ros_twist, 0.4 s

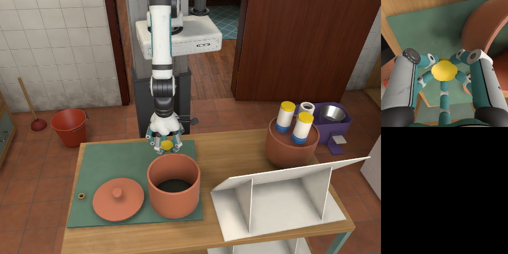R 495 -103 127, 1 0 -100, 26 -97 0, 44, tips 0 -31 145, 29 -10 145, 17 24 145, -17 24 145, -28 -9 145. Base. Camera 1265 -246 922, -71 21 -67, 28 96 1

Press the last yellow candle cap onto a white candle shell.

twist: {linear: {x: 0.003, y: 0.013, z: 0.014}, angular: {x: 0.00, y: 0.00, z: 0.01}}
gripper: {position: 0.029}
thumb: {thumb_x: 0.000, thumb_y: 0.000, thumb_z: 0.000}
index: {index_x: 0.000, index_y: 0.000, index_z: 0.000}
middle: {middle_x: 0.000, middle_y: 0.000, middle_z: 0.000}
ring: {ring_x: 0.000, ring_y: 0.000, ring_z: 0.000}
little: {little_x: 0.000, little_y: 0.000, little_z: 0.000}
cmd_vel: {linear: {x: 0.000, y: 0.000}, angular: {z: 0.000}}
